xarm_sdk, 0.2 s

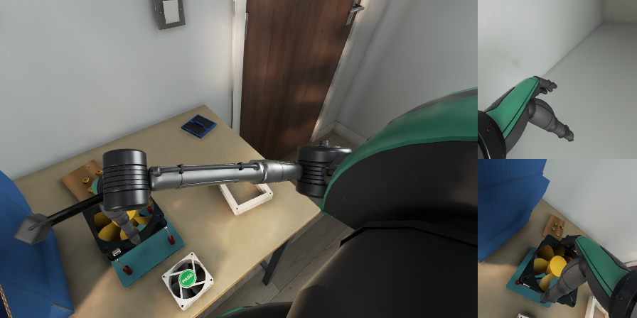R 397 -20 139, -2 8 -100, 100 6 -2, 96, tips 15 -16 121, 22 111 120, 4 111 123, -12 112 119, -28 104 102. L 407 436 742, 99 -7 15, -3 -96 -27, 96, tips 15 12 123, 21 -106 124, 4 -106 125, -13 -107 122, -28 -104 102. Base. Head -39 46. Camera 88 -51 567, 50 -44 -75, -63 -78 4
right.set_servo_cartesian([397.4, -19.9, 138.9, -178.9, -4.6, 93.1])
right.set_gripper_position(850)
right.move_thumb(15.0, -16.5, 120.9)
right.move_index(21.9, 111.3, 120.5)
right.move_middle(4.4, 111.4, 122.8)
right.move_ring(-12.2, 111.6, 119.1)
right.move_little(-28.2, 104.2, 102.3)
left.set_servo_cartesian([406.7, 436.1, 742.1, -61.8, -72.1, -121.2])
left.set_gripper_position(850)
left.move_thumb(15.1, 12.0, 123.1)
left.move_index(21.1, -105.7, 124.2)
left.move_middle(4.0, -106.2, 125.3)
left.move_ring(-12.6, -106.9, 121.5)
left.move_little(-28.1, -104.4, 102.2)
base.move(0.0, 0.0, 0.0)
head.move(-38.8, 45.8)

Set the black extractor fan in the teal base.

right.set_servo_cartesian([397.4, -20.0, 139.2, -178.7, -4.4, 93.1])
right.move_thumb(9.2, 6.8, 124.0)
right.move_index(20.6, 90.5, 125.5)
right.move_middle(5.5, 96.2, 124.7)
right.move_ring(-11.2, 101.2, 122.1)
right.move_little(-28.2, 104.6, 102.4)
left.set_servo_cartesian([406.6, 435.9, 742.1, -61.8, -72.1, -121.2])
base.move(-0.1, 0.0, 0.0)
